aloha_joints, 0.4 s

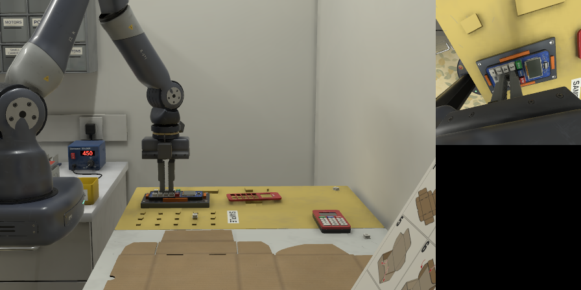R joints -37 38 108 0 35 127, 350 220 41, 0 0 -100, 100 -1 0, 9. Torso joints 517. Base. Camera 467 -1240 393, 1 99 -17, 100 -1 -1
[-0.647, 0.657, 1.882, 0.004, 0.606, 2.224, 0.08, 0.517, 0.000, 0.000, 0.000]

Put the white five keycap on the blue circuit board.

[-0.646, 0.657, 1.880, 0.003, 0.609, 2.224, 0.22, 0.517, 0.000, 0.000, 0.000]
